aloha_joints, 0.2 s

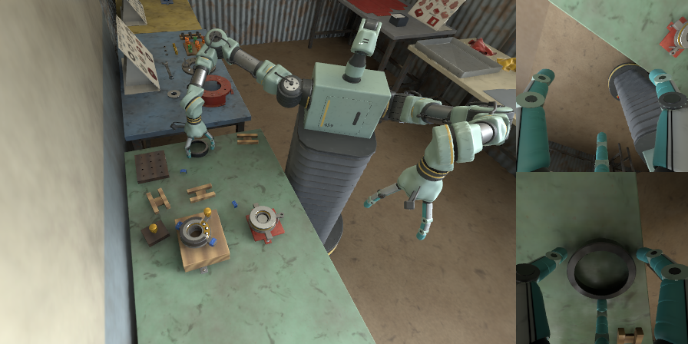R joints 65 123 -93 119 -110 73 -5, 131 -588 20, 0 0 -100, -95 32 0, 111, tips 0 -64 147, 55 32 147, -55 32 147. L joints 122 18 -101 68 -106 126 -85, 542 108 331, 0 0 -100, 0 -100 0, 142, tips 0 82 147, 71 -41 147, -71 -41 147. Torso joints 342. Base. Camera 1014 -247 928, -66 -4 -75, -15 99 7
[2.131, 0.309, -1.756, 1.182, -1.854, 2.204, -1.477, 1.00, 0.000, 0.082, 0.147, 0.071, -0.041, 0.147, -0.071, -0.041, 0.147, 1.129, 2.139, -1.622, 2.081, -1.921, 1.272, -0.088, 0.78, 0.000, -0.064, 0.147, 0.055, 0.032, 0.147, -0.055, 0.032, 0.147, 0.342, 0.000, 0.000, 0.000]

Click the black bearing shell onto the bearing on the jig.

[2.131, 0.309, -1.756, 1.181, -1.854, 2.204, -1.477, 1.00, 0.000, 0.082, 0.147, 0.071, -0.041, 0.147, -0.071, -0.041, 0.147, 1.129, 2.138, -1.623, 2.081, -1.922, 1.272, -0.089, 0.71, 0.000, -0.056, 0.147, 0.052, 0.030, 0.147, -0.051, 0.029, 0.147, 0.342, 0.000, 0.000, 0.000]
